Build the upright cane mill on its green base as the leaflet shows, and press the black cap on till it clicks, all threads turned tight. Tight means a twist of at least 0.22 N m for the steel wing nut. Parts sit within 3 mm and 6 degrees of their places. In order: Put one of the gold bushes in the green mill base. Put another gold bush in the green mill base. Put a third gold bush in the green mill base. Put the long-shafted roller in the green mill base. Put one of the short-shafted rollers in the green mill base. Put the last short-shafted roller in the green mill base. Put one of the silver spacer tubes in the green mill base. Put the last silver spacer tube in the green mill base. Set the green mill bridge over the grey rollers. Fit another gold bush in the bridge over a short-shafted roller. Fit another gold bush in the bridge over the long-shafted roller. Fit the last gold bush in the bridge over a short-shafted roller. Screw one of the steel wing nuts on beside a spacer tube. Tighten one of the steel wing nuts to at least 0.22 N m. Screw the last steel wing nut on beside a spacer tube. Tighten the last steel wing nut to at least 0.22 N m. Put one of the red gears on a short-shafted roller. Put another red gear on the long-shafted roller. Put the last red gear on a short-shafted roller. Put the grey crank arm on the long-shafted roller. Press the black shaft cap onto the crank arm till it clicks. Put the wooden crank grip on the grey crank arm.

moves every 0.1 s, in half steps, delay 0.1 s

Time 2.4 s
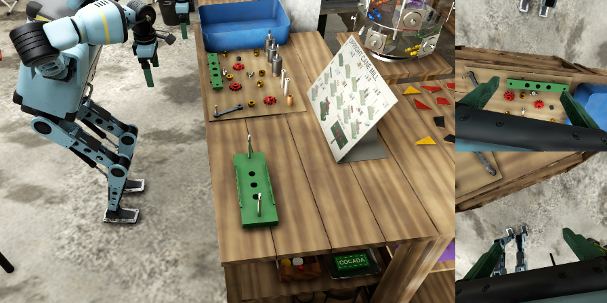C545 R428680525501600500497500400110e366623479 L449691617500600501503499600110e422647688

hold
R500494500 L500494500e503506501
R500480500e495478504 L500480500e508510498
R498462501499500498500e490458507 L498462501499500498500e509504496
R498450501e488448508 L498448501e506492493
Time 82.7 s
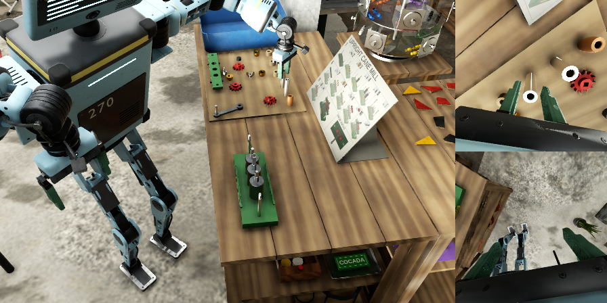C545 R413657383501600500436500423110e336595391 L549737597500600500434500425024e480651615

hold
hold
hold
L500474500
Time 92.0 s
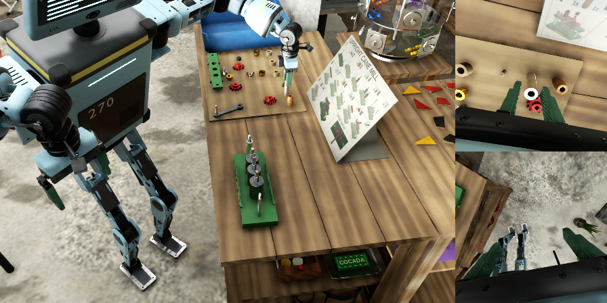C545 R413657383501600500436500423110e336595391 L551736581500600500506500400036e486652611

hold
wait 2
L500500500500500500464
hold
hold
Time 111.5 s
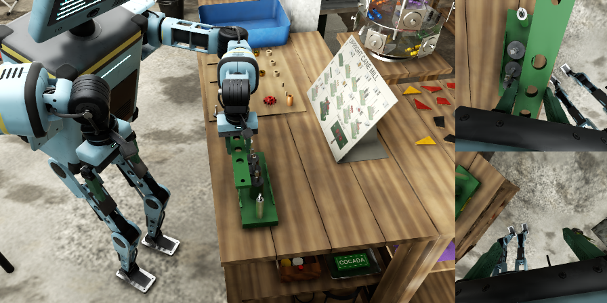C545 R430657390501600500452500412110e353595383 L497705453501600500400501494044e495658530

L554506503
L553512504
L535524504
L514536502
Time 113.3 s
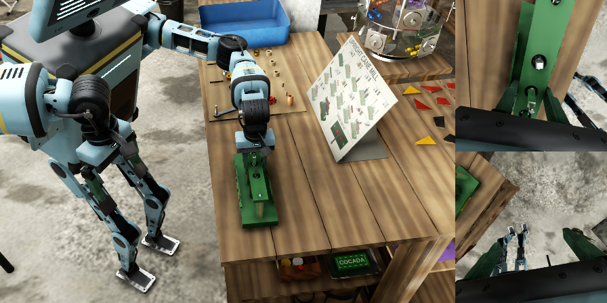C545 R430657390501600500452500412110e353595383 L508723454500600501400500494044e494666530

L498504501
hold
L498496501
L500494500
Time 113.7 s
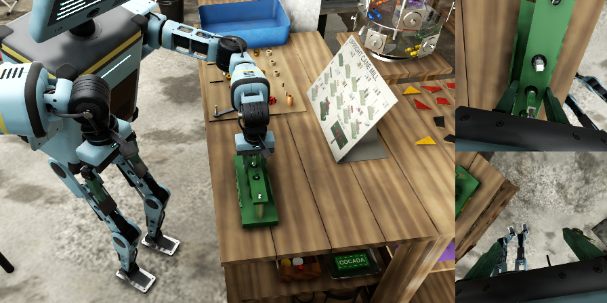C545 R430657390501600500452500412110e353595383 L508724454500600501400500494044e494666530

hold
L500500500500500500510
hold
hold
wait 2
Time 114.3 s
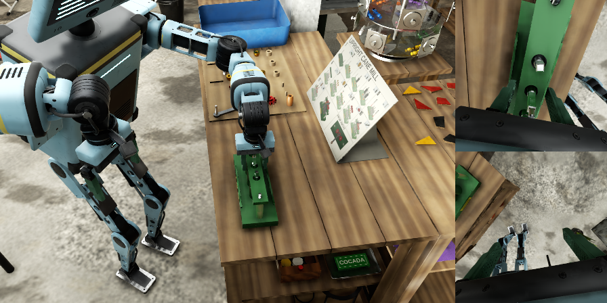C545 R430657390501600500452500412110e353595383 L508724454500600500400500494054e494666530

hold
hold
hold
L500496500
L500470500
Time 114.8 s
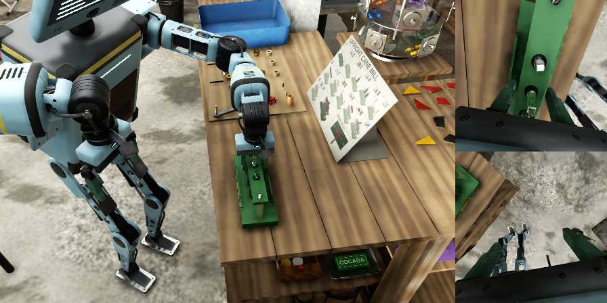C545 R430657390501600500452500412110e353595383 L508724454500600501400500494054e494666530

L500440500
L499410503
L499402512
L504430547503498501500
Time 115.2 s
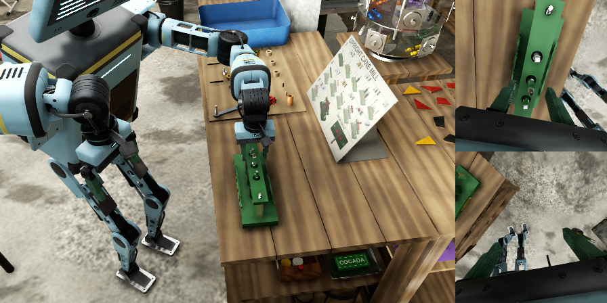C545 R430657390501600500452500412110e353595383 L508707455500600500400500494054e496658531

L506474585503496501500
L510506608503496501500
L510516612503496501500
L508520613503496503500
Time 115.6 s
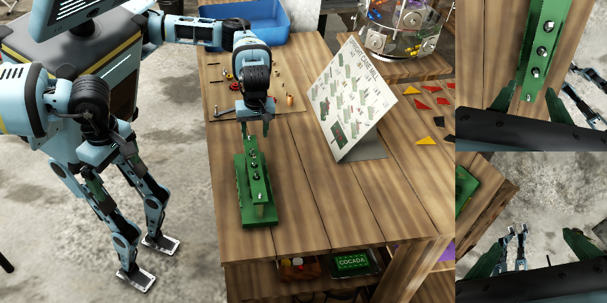C545 R430657390501600500452500412110e353595383 L510706476500600502400500491054e499658551

L508522611503496503500
L508522613503496501500
L508522613503496501500e482500603
L508520613503496501500e476496600
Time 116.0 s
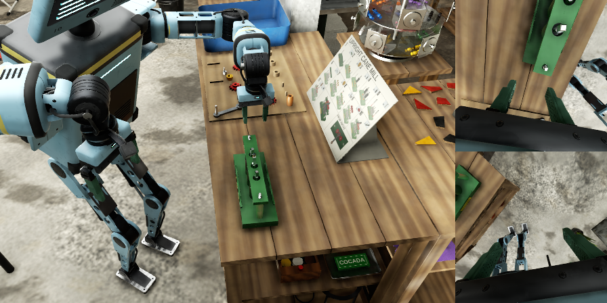C545 R430657390501600500452501412110e353595383 L512710500499600504401499488054e497660573

L509520610503496501500e471498595
L508524613505496502500e466500593
L508520613504496500500
L510518612503496501500
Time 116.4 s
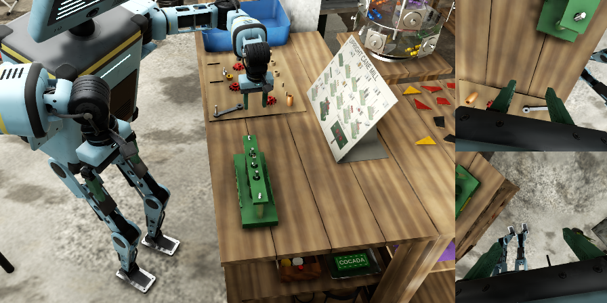C545 R430657390501600500452501412110e353595383 L513715524498600506401499485054e489660594

L508520613503496501500
L509520610503496501500
L509520610503496501500
L510520612504496500500
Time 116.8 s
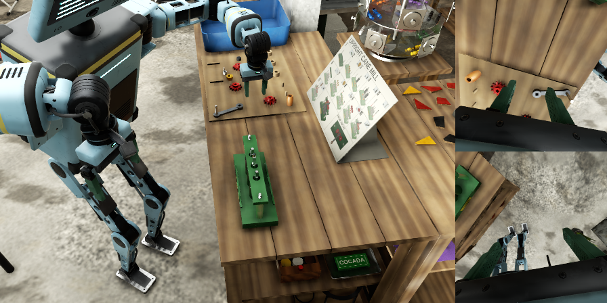C545 R430657390501600500452501412110e353595383 L515719548497600507402498482054e478658610

L508520613504496500500
L508520611503496501500
L508520613503496501500
L510520612504496498500
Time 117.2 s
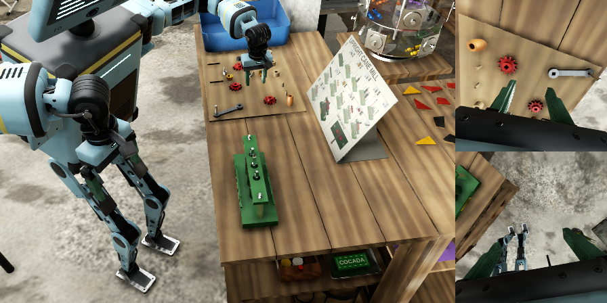C545 R430657390501600500452501412110e353595383 L517724572496599509402498479054e466655621

L510520612504496498500
L508520611503496501500
L508520611503496501500
L510520612504496500500
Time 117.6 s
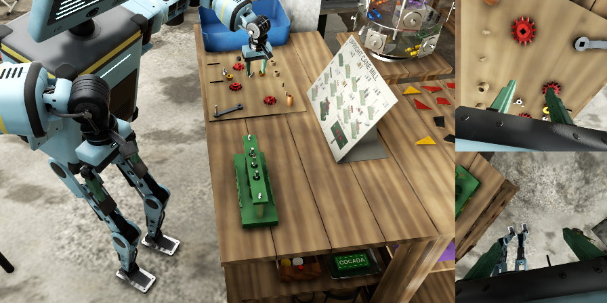C545 R430657390501600500452501412110e353595383 L519728596496599511403499476054e457651627

L509520610504496500500
L508520611502496499500e479498512
L508520613502496499500
L510520612504496498500
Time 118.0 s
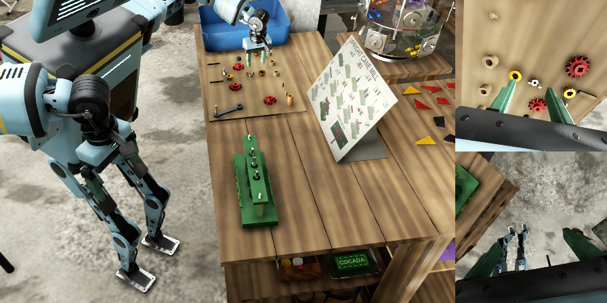C545 R430658390501600500452500412110e353596383 L521733620495599513404499473054e453650630

L508520613504496500500
L508522611503496501500
L509520610504496498500
L509520610504496498500
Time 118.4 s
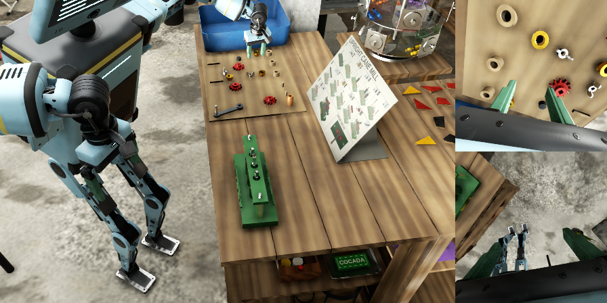C545 R430657390501600500452500412110e353596383 L523737644495599515404499471054e455651629

L509518609504496500500
L506516590
L506512565502498499500
L503506534
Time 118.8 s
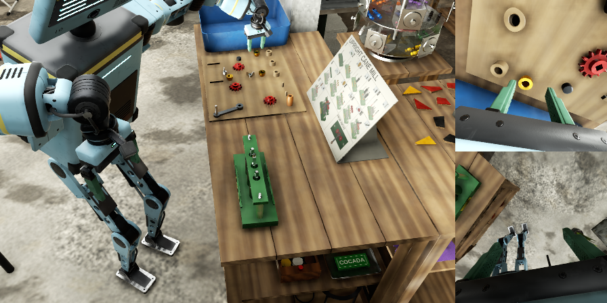C545 R430657390501600500452500412110e353596383 L524740663494599516405500468054e462657624

L501502511
hold
hold
hold
hold
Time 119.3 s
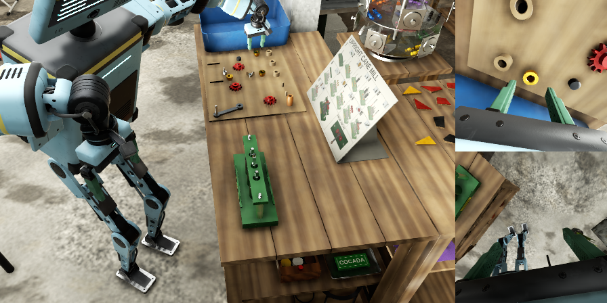C545 R430657390501600500452500412110e353596383 L524741665495599516405500468054e463658624

L504516498501500502490
L505530497
L505534497502500499500
L504528500
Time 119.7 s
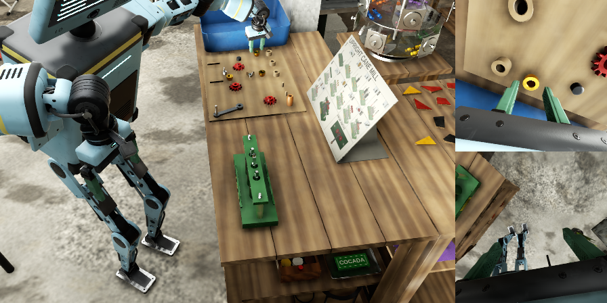C545 R430657390501600500452500412110e353596383 L525746664494598517405500468044e466661621

L502516499
hold
hold
L498500501500500500460
L500500500500500500460
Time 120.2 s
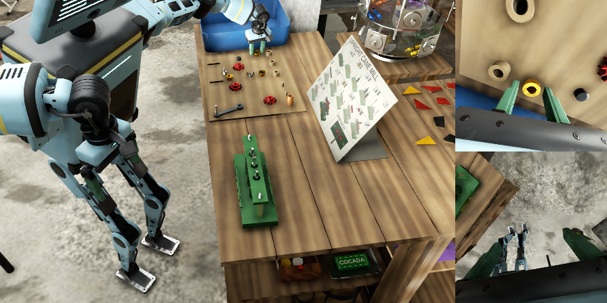C545 R430657390501600500452500412110e353596383 L525748664495598517405500468043e466662621

L500500500500500500463
hold
hold
hold
L500472491
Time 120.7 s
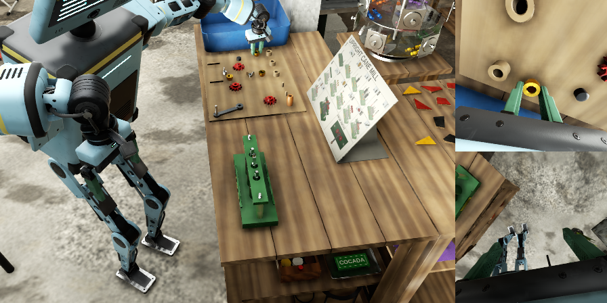C545 R430657390501600500452500412110e353596383 L525748664495598517405500468029e466662621

L498448477498504501500
L494450445498508501500
L492468416498512501500
L492476398500516500500
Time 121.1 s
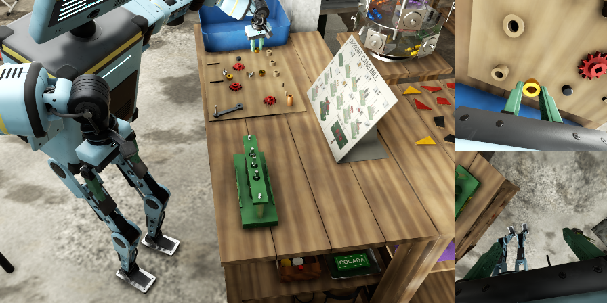C545 R430657390501600500452500412110e353596383 L524739653495598517404500474029e458653627

L491476391498516501500
L491478390498516501500
L491480390498516501500
L488480389498516501500
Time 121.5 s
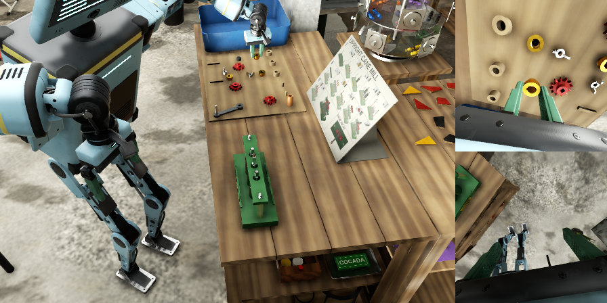C545 R430657390501600500452500412110e353596383 L522734630498598517401500486029e453649630

L491478390498516501500
L491478390498518501500
L491480390498518501500
L491480390498516501500
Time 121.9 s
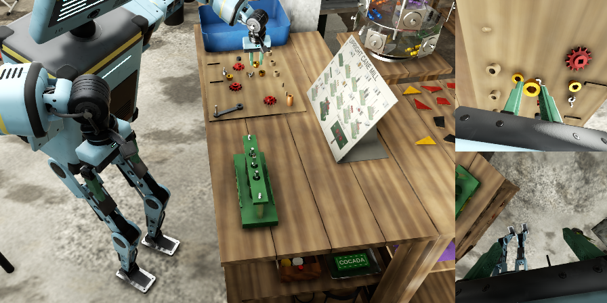C545 R430657390501600500452500412110e353596383 L520729607500599517400500498029e454649629

L490480388498516501500
L491478390498516501500
L491478390498516501500
L491478390500516500500
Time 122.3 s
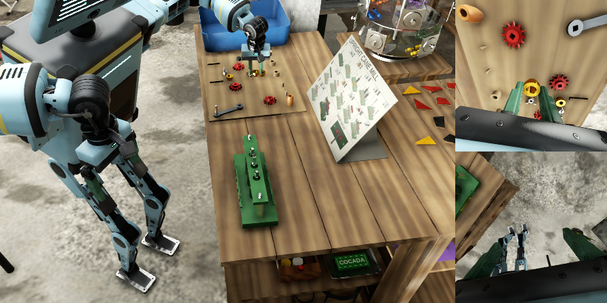C545 R430657390501600500452500412110e353595383 L518724583502599516401500510029e461653625

L491480390500518500500
L490478388500518500500e555522457
L490478388500516500500
L491478390500516500500
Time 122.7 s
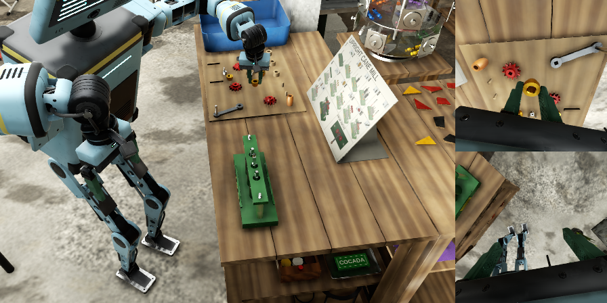C545 R430657390501600500452500412110e353596383 L516719559504599516403501523029e473658616

L489480391499516503500
L489478391498516501500
L491478390500518500500
L491480391500518500500
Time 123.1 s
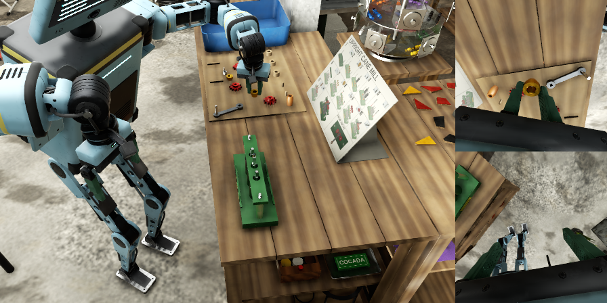C545 R430657390501600500452500412110e353596383 L514715536506599515406500535029e485663601

L491478390500516500500e548504409
L489478391500516500500
L489478391500516500500e540492400
L489482391500516500500e535480400
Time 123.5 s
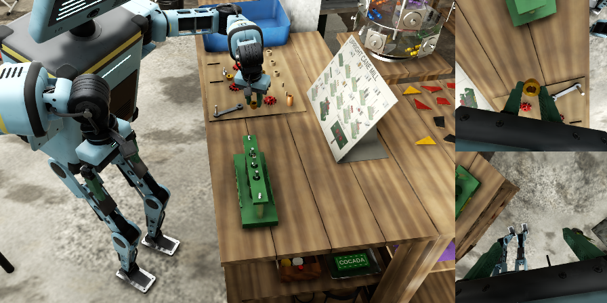C545 R430657390501600500452500412110e353595383 L512710512507599515411500546029e495663580

L491478390499518498500e528462399
L490480388499518498500e520466396
L490486388502516499500e511480391
L491496390502516499500
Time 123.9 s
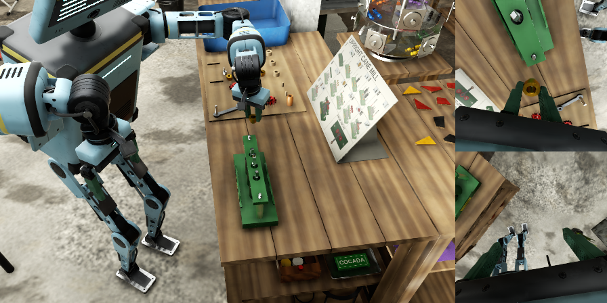C545 R430657390501600500452500412110e353596383 L510707489510598515418499557029e499657557

L491496390499518498500
L490504408500514500500
L494508430500510500500
L498508461499506498500
